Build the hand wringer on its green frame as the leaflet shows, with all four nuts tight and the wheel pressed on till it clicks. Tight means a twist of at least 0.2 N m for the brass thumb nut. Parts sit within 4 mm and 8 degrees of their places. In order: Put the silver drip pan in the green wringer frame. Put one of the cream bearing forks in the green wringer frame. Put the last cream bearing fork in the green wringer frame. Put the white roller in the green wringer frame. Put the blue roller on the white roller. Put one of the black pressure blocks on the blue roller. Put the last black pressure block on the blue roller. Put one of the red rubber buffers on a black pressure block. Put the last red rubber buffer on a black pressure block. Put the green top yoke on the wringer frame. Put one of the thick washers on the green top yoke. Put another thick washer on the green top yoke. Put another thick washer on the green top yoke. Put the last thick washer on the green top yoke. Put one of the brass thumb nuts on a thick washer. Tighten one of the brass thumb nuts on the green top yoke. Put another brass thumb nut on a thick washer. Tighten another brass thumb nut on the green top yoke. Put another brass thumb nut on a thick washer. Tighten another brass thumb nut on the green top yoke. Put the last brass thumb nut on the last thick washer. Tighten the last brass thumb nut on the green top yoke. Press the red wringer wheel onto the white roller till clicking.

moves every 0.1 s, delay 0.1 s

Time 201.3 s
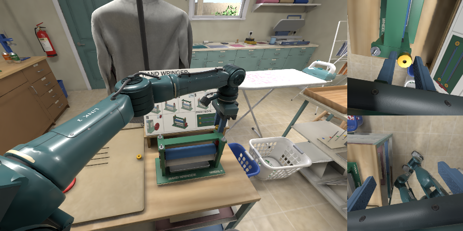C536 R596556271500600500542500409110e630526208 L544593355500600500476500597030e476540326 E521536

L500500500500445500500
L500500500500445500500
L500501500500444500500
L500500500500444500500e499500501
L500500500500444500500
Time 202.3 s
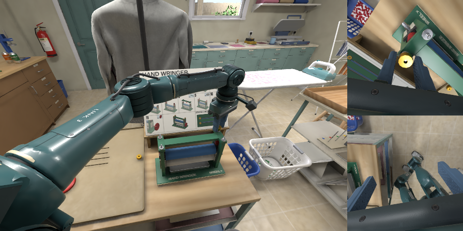C536 R596557271500600500542500409110e630526208 L544593355501600500429500430030e475541326 E521536

L500500500501445500470
L500500500500463500500
L500500500500486500500
L500500501
L500500501500501500500
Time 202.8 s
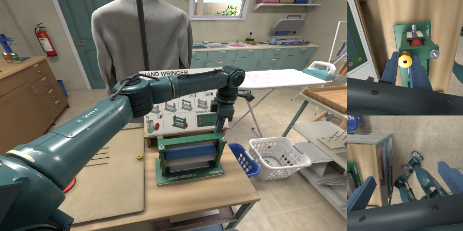C536 R596557271500600500542500409110e630526208 L544594355500600500485500401022e475541326 E521536

L500500501500519500500e500497501
L500500501500542499500
L500500501500555499500
L500500501500557500500
L500500501500557500500e501498500
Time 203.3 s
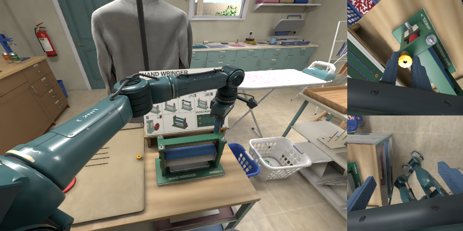C536 R596557271500600500542500409110e630526208 L544594355501600500430501429022e474541326 E521536

L500500501500557500500
L500500501500557500500
L500500501500557500500
L500500501500557500500e501498500
L500500501500557500500
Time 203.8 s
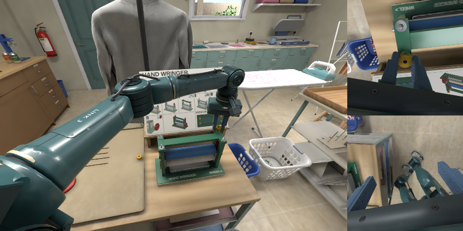C536 R596557271500600500542500409110e630526208 L544594355500600499404501528022e475542326 E521536

L500500501500557500500
L500500501500557500500e501499500
L500500501500557500500
L500500501500557500500
Re500501500 L500500501500557500500e501498499
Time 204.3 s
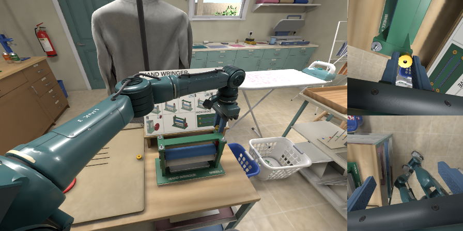C536 R596557271500600500542500409110e630526208 L544594355500600499469500595022e475541326 E521536

L500500501500557500500
L500500501500557500500
L500500501500558501500
L500500501500558501500e501498500
Re501503500 L500500501500557500500
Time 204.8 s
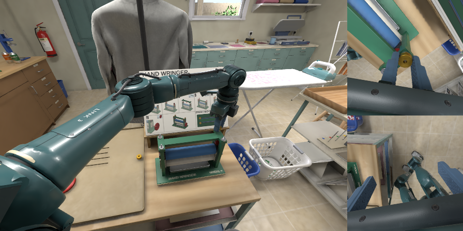C536 R596556271500600501542500409110e630526208 L544594355499600500577501563022e476541326 E521536

L500500501500557500500
L500500501500557500500e499499501
L500500501500557500500
L500500501500556500500
L500500501500539500500
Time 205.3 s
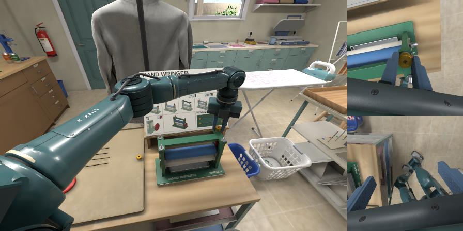C536 R596557271500600500542500409110e630526208 L544594355500600501593500464024e475541326 E521536

L499500500500517500500
hold
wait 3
L499500500
L499500500500500501515
L499500500500500501508
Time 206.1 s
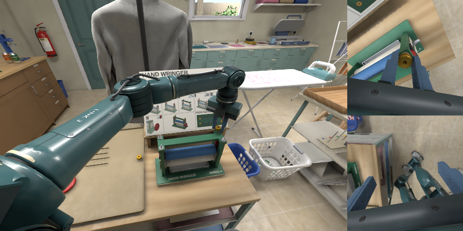C536 R596557271500600500542500409110e630526208 L544594355500600501581500441024e475541326 E521536

hold
hold
hold
hold
L500487500
L497475500500498500500e495484500
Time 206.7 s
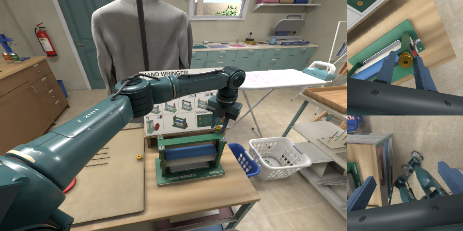C536 R596557271500600500542500409110e630526208 L544594355499600501581501441032e475541326 E521536

L485477500500488500500
L471486500500477500509
L463494500500472500500
L460498500499470500500
L461500499499469500500
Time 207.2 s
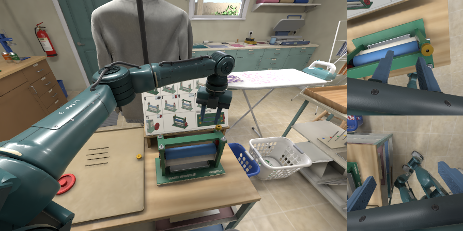C536 R597556271500600501542500409110e630526208 L534584355500600501594501467041e463535329 E521536

L461500499500469500500e460498503
L460500500500469500500
L460499500499469500500
L461500499499469500500
L461500500499469500500
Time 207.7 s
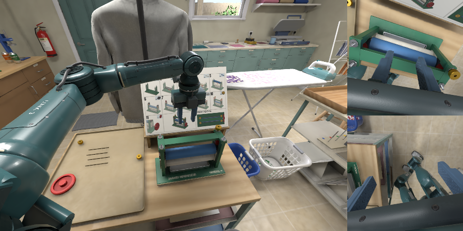C536 R596556271500600500542500409110e630526208 L510584355500600500595500531041e441536331 E521536

L460500500499469501500
L460499500500469501500
L462500500500469500500e466497489
L463502500500470500500
L461509500500470500500
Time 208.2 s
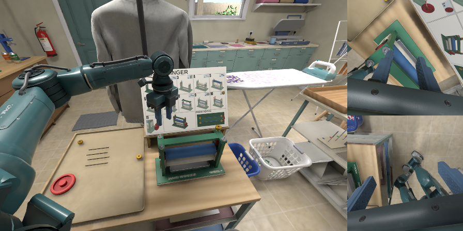C536 R596556271500600500542500409110e630526208 L490584355500600500566500575041e421536326 E521536

L460520500499470500500
L464535500499473500500
L469548500500476500500
L473555500500478500500
L475555500500480500500e486515489
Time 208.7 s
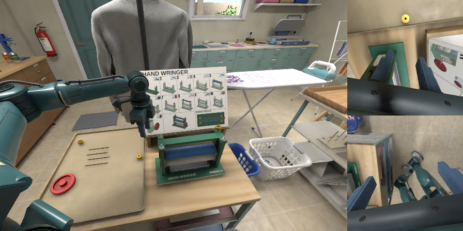C536 R596556271500600500542500409110e630526208 L468601355500600500514500599041e405542318 E521536

L477551500500482500500e488512490
L480545500500485500500e493512493
L485535500500489500500e495508495
L491523500500492500500e497505497
L496511500
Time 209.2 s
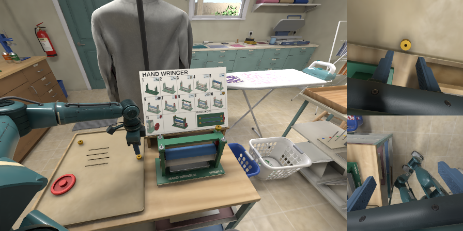C536 R596557271500600500542500409110e630526208 L458625355500600499487501599041e399549313 E521536

L499503500
hold
hold
L500508500
L500517499
L499521499
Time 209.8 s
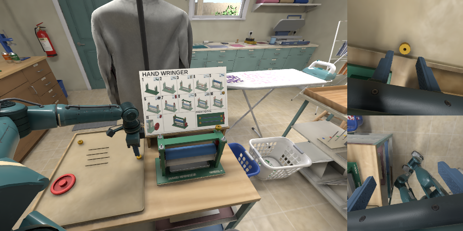C536 R596556271500600500542500409110e630526208 L457629355500600500484500599041e399551313 E521536

L500520500501500500500
L500518500
L500515500
L500509500
hold
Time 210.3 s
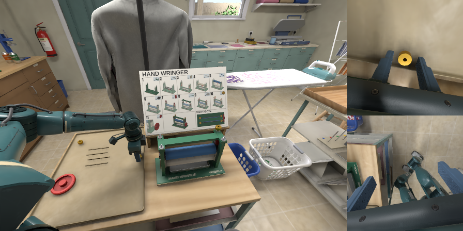C536 R596556271500600500542500409110e630526208 L457639355500600500484500599041e401554314 E521536

hold
L500499500500500500460
hold
L500500500
hold
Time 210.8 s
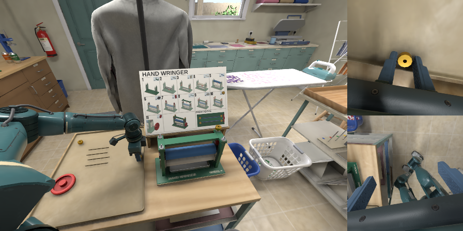C536 R596556271500600500542500409110e630526208 L457640355500600500484500599024e401555314 E521536

hold
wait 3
L500487500
L501473500500499500500
L506461499500497500500
L510454498500495500500
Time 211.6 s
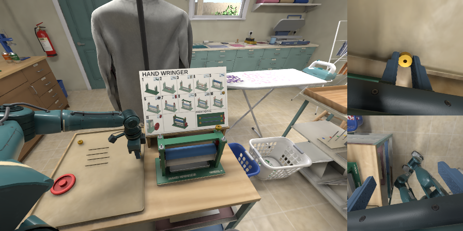C536 R596556271500600500542500409110e630526208 L457636355500600500484500599022e400553313 E521536

L515447498500492500500e502482504
L518443498499490500500
L520440498499490500500
L521441497500490500500
L524443496500488501500
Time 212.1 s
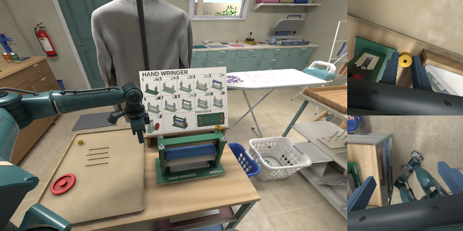C536 R596556271500600500542500409110e630526208 L466605354501600500469500595022e401544315 E521536

L530448495500485501500e523481515
L542465495500479500500e533484519
L552483493500474500500e542489521
L559495492500471500500e547493520
L562499492500469499500
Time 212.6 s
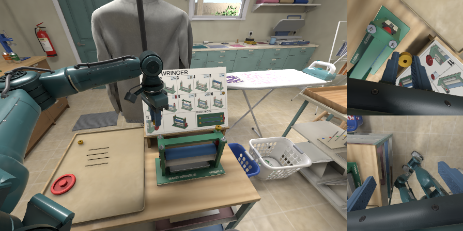C536 R596556271501600500542500409110e630526208 L486582351500600500438499579022e416536324 E521536

L563500491500468499500
L563500491500468500500
L563500492501468500500
L562501492501468499500e557494499
L559501492501470499500e556497495
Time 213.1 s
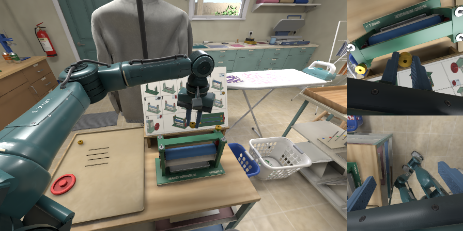C536 R596557271501600500542500409110e630526208 L517582346499600499407499536022e448534331 E521536

L553501493501473499500e553499492
L541504494500479499500e540500491
L528504497500486499500
L514502499501493499500
hold
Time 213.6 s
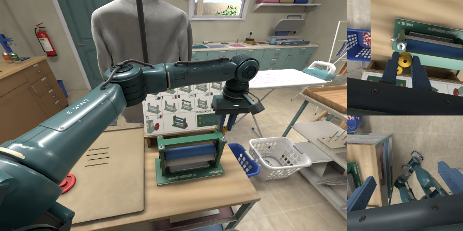C536 R596557271500600500542500409110e630526208 L545583342499600500401499486022e472533327 E521536

hold
hold
L500510501499498500500
L501518501
L501518501
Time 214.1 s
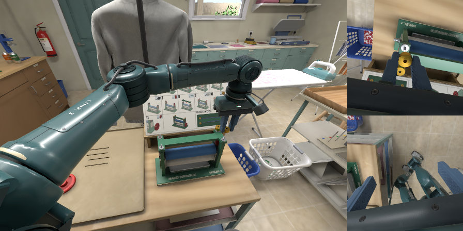C536 R596557271500600500542500409110e630526208 L546583342500600500401500484022e473534326 E521536

L500513500500499499500
L500507500
L500502500500500500500
hold
hold
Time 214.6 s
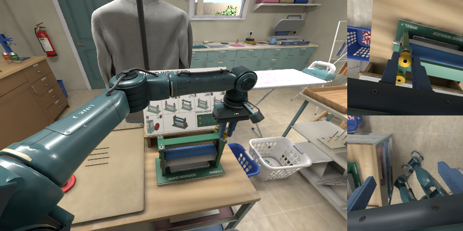C536 R596557271500600500542500409110e630526208 L547591342501600500402501482022e473538327 E521536

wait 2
L500503500
L500506500
hold
L500501500
hold
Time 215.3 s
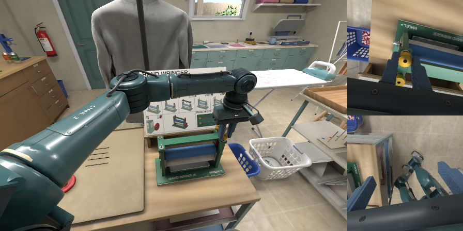C536 R596557271500600500542500409110e630526208 L547592342500600500402500482022e473539327 E521536

hold
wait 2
L500501500500524500500
L500501500500549500500e501500500
L500501500500558500500
L500501500500559500500
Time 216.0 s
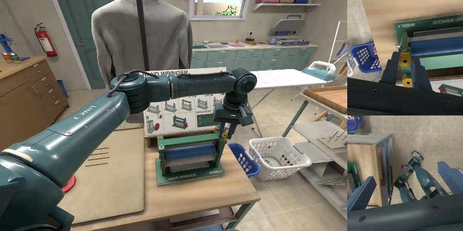C536 R596557271500600500542500409110e630526208 L547592342500600500404500529022e473539327 E521536

Re500501500 L500501500499559500500e501500500
L500501501499559500500
L500501501500558500500
L500501501500558500500e501501500
L500501501500559500500
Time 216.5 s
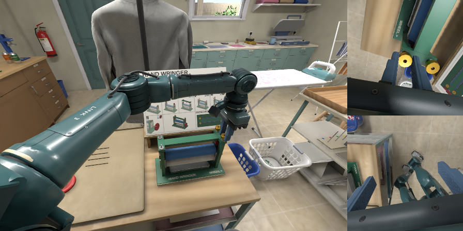C536 R596557271500600500542500409110e630526208 L547592342500600500483500599022e473539327 E521536

L500501501500559500500
Re499500500 L500501501500558500500e500498500
L500501501500558500500
L500501501500559500500
L500501501500559500500
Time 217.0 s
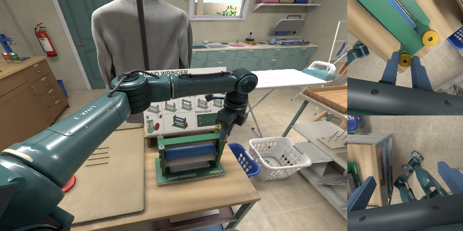C536 R597557271500600500542500409110e630525208 L547592342500600500573500568022e474539327 E521536

L500501501500558500500e499497500
L500501501500558500500
L500501501500559500500
L500501501500559500500
L500501501500559500500e499498500
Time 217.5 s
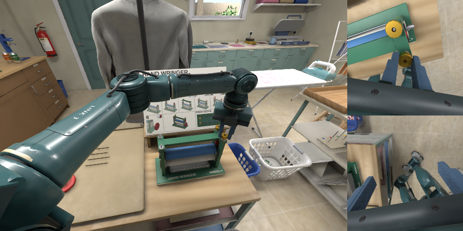C536 R596556271500600500542500409110e630525208 L547592342500600501589500454022e473539327 E521536

L500501501500554500500
L500501501500534500500
hold
hold
hold
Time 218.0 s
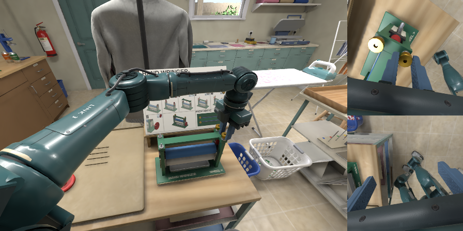C536 R596555271500600501542500409110e630525208 L547591342501600501544500410022e473538327 E521536

hold
hold
L500501501500500500514
L500501501500500500508
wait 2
L500500499500498500500
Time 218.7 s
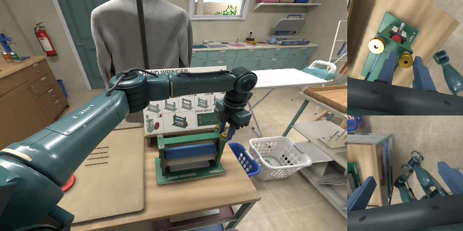C536 R596555271500600500542500409110e630525208 L547591342501600500544500410030e473538327 E521536

L500500500500481500500
L500500500500459500500
L500500500500447500500
L500500500500444500500e503497500
L501500500500444500500
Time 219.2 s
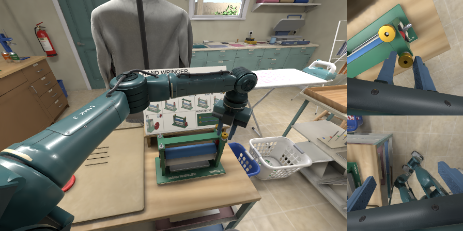C536 R596555271500600500542500409110e630525208 L547592342500600501588500453030e473539327 E521536

L500500500500445500500
L500500500500445501500e502500499
L500499500500444501500
L500500499500444500500e500497499
L500501500500444500500
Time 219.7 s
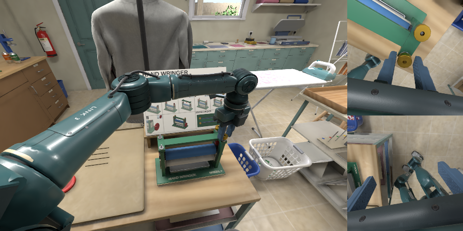C536 R596556271500600500542500409110e630525208 L547592342499600500585501553030e474539326 E521536

L500499501500444500500
L500498500501444500500
L499501499500444500500e500498501
L500501500500444500500
L500501500500445500500
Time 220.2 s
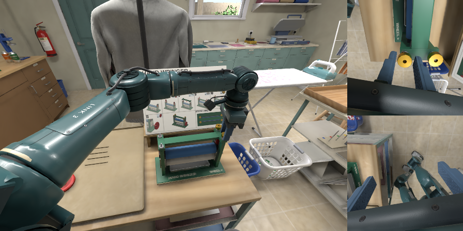C536 R596555271500600500542500409110e630525208 L547591342500600500505500600030e473537326 E521536

L500501499500445500500e499499500
L500499500500444500500
L500499500500444500500
L500500500500444500500
L500500500500444500500e498496500
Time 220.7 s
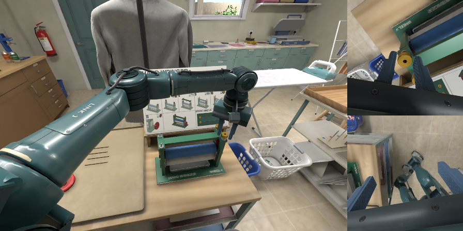C536 R596555271500600500542500409110e630525208 L547591342500600499411500545030e473537327 E521536

L500500500500444500500
L500500500500445500500
L500501500500445500500
L500500500500444500500e499496500
L500500500500444500500
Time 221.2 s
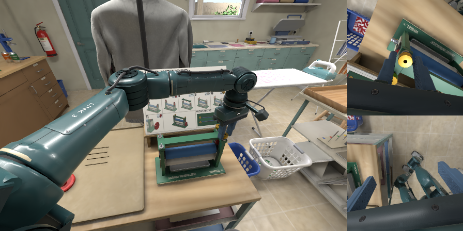C536 R596555271500600500542500409110e630525208 L547591342501600499412500453030e473536327 E521536

L500499500501446500470
L500500500500463500500
L500500500500485500500
hold
L500500501500502500500
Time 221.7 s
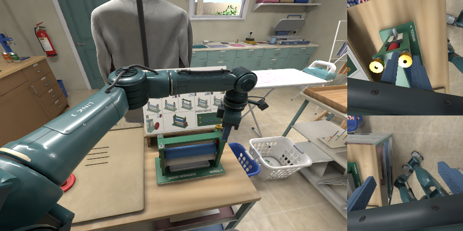C536 R596555271500600500542500409110e630525208 L547591342501600500468500405022e473536327 E521536

L500500501500519500500
L500500501500541500500
L500500500500553500500e501500500
L500500500500556500500
L500500500500556500500
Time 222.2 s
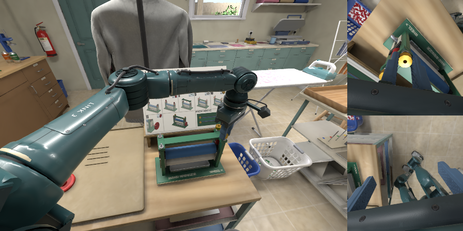C536 R596555271500600500542500409110e630525208 L547591342501600500426500433022e473536327 E521536

L500500500500556500500e501501500
L500500500500556500500
L500500501500556500500
L500500501500556500500e502500500
L500500501500556500500
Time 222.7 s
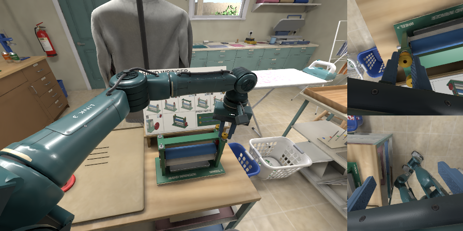C536 R596556271500600500542500409110e630525208 L547592342500600499409500542022e473538327 E521536

L500500501500556500500
L500500501500556500500e501499499
Re500503501 L500500501500556500500
L500500501500556501500
L500500501500556500500
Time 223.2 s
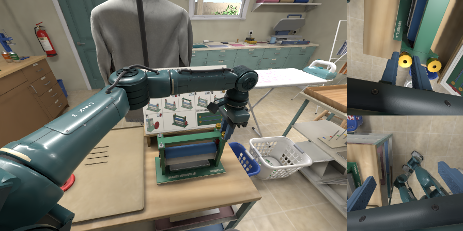C536 R596555271500600500542500409110e630526209 L547591342500600500493500600022e473536326 E521536

L500500501500556500500
L500500501500556500500
L500500501500555500500
L500500501500555500500e500498500
L500500501500556500500
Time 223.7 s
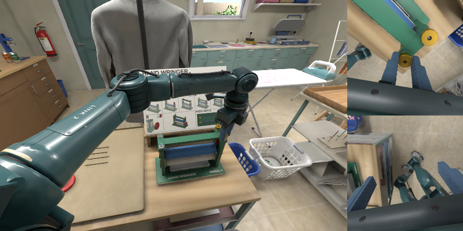C536 R596555271500600500542500409110e630525208 L547591342500600500577500564022e473538327 E521536

L500500501500556500500
L500500501500556500500
L500500501500556500500e499497500
L500500501500556500500
L500500501500556500500
